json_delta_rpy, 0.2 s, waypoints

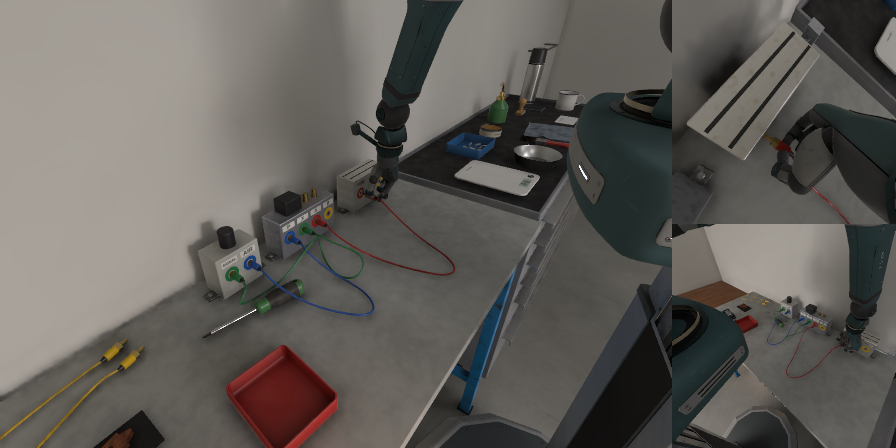R 506 -275 40, 25 54 -81, -25 -77 -59, 0, tips 16 36 105, 18 57 108, 7 45 63. Base. Camera 248 514 504, 35 -76 -54, -91 -41 -2

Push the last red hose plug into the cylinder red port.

{"arm": {"position": {"x": 9.0, "y": -2.7, "z": -0.3}, "rotation": {"roll": 0.0, "pitch": -0.1, "yaw": -0.3}, "thumb": {"thumb_x": 5.0, "thumb_y": 20.0, "thumb_z": -11.0}, "index": {"index_x": 4.1, "index_y": -19.2, "index_z": -13.0}, "middle": {"middle_x": 0.0, "middle_y": 0.0, "middle_z": -0.1}}, "base": {"forward": 0.3, "left": 0.0, "turn_left": 0.0}}
